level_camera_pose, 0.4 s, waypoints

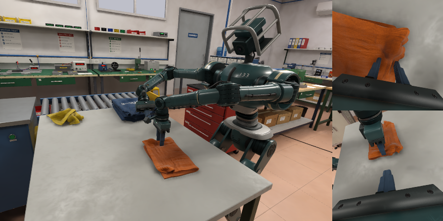R -73 398 961, 31 65 -70, -92 0 -40, 0. L -3 455 827, -1 100 0, -38 0 92, 36. Base. Camera 1274, 2 33 94, 100 -6 0
R482600490531565430408500460000 L499614457499600500462500592036 B500500500

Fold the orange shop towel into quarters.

R482600490530565431408500460000 L500615455500600500462500592026 B500499500
